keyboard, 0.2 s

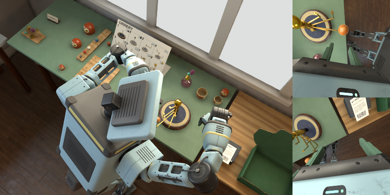R 347 1334 512, -1 100 -1, 65 0 -76, 110. L 51 1391 672, 15 97 -18, -79 1 -61, 48. Base. Camera 1635, 2 88 47, 100 -2 0

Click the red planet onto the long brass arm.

L> a31 r1 w37 e2
